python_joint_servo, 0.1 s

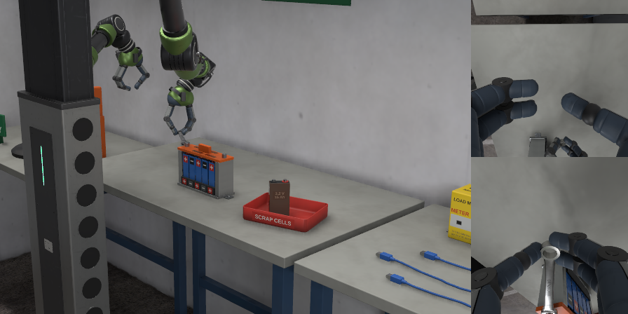R joints -39 25 56 38 -109 72, 394 113 135, -16 -13 -98, 89 -44 -9, 7, tips 0 -14 145, 12 8 144, -12 12 144. L joints 31 -19 130 23 -78 145, 361 341 251, 0 0 -100, 99 -10 0, 22, tips 0 20 130, 12 -19 131, -12 -19 131. Torso joints 834. Base. Camera -1059 -1731 708, 66 70 -27, 73 -68 0
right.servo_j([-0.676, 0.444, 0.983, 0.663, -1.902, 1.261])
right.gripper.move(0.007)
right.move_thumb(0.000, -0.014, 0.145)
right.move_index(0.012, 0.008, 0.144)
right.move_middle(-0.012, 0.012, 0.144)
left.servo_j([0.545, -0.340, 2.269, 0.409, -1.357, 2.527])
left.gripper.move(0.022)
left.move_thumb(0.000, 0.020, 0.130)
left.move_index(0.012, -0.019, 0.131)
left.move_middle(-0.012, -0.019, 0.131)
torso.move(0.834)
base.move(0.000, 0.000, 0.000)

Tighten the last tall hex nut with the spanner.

right.servo_j([-0.662, 0.427, 1.010, 0.666, -1.910, 1.270])
right.gripper.move(0.000)
right.move_thumb(0.000, 0.012, 0.130)
right.move_index(0.012, -0.007, 0.137)
right.move_middle(-0.012, -0.010, 0.133)
